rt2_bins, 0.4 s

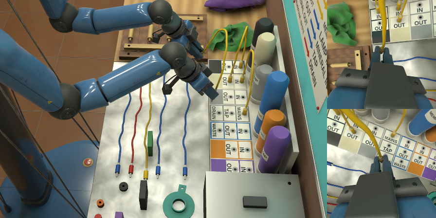R 611 17 120, 53 13 -84, 48 -86 18, 11. L 570 203 107, 57 6 -82, -22 -95 -22, 12. Base. Camera 528 -812 1111, -5 61 -79, 100 6 -2

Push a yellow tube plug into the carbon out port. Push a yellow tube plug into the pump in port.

0 185 164 114 174 99 92 255 181 132 122 83 91 174 255 128 128 128
